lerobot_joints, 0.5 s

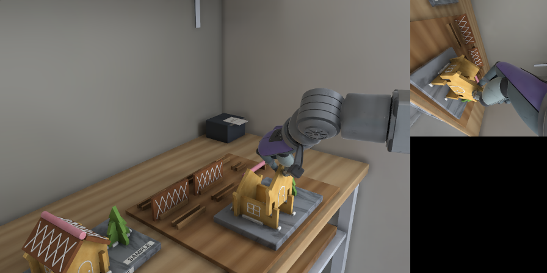R joints -12 88 28 -41 -60 15, 653 6 158, -3 -55 -83, 100 -3 -1, 0, tips 16 42 122, 16 61 122, 7 33 71, -8 28 65, -16 31 56. Torso joints 695. Base. Camera 362 629 506, 59 -72 -37, -78 -63 -2
{"j1.pos": -12.2, "j2.pos": 87.8, "j3.pos": 28.2, "j4.pos": -41.2, "j5.pos": -60.5, "j6.pos": 14.5, "grip.pos": 0, "thumb_x.pos": 15.7, "thumb_y.pos": 41.9, "thumb_z.pos": 122.2, "index_x.pos": 15.9, "index_y.pos": 60.9, "index_z.pos": 122.0, "middle_x.pos": 6.8, "middle_y.pos": 33.1, "middle_z.pos": 70.5, "ring_x.pos": -8.0, "ring_y.pos": 28.4, "ring_z.pos": 64.7, "little_x.pos": -16.4, "little_y.pos": 30.8, "little_z.pos": 55.8, "t1.pos": 694.8, "forward.pos": 0.0, "left.pos": 0.0, "turn_left.pos": 0.0}

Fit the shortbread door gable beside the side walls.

{"j1.pos": -12.2, "j2.pos": 84.1, "j3.pos": 29.8, "j4.pos": -42.6, "j5.pos": -57.7, "j6.pos": 17.4, "grip.pos": 0, "thumb_x.pos": 16.7, "thumb_y.pos": 54.7, "thumb_z.pos": 117.1, "index_x.pos": 17.0, "index_y.pos": 52.3, "index_z.pos": 120.1, "middle_x.pos": 6.9, "middle_y.pos": 32.7, "middle_z.pos": 69.4, "ring_x.pos": -8.2, "ring_y.pos": 28.5, "ring_z.pos": 63.0, "little_x.pos": -16.0, "little_y.pos": 30.8, "little_z.pos": 56.6, "t1.pos": 694.8, "forward.pos": 0.1, "left.pos": 0.0, "turn_left.pos": 0.0}
